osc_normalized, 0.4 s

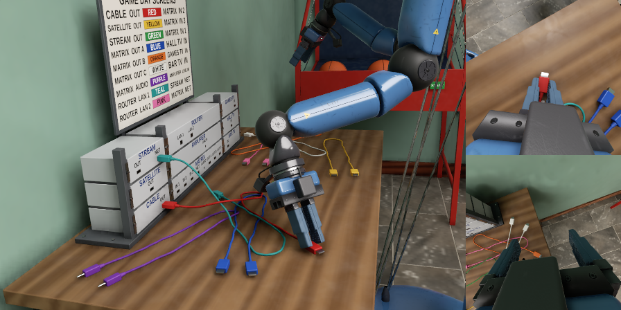R 482 -419 253, 57 -10 -82, -17 -99 0, 94. L 297 487 21, -37 33 -87, 66 75 0, 19. Base. Camera 168 1279 446, 31 -90 -30, -95 -31 -6

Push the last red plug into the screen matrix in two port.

[0.000, 0.000, 0.000, 0.000, 0.000, 0.000, -1.00, 0.135, -0.108, 0.371, 0.003, 0.005, -0.321, 1.00, 0.000, 0.000, 0.000]
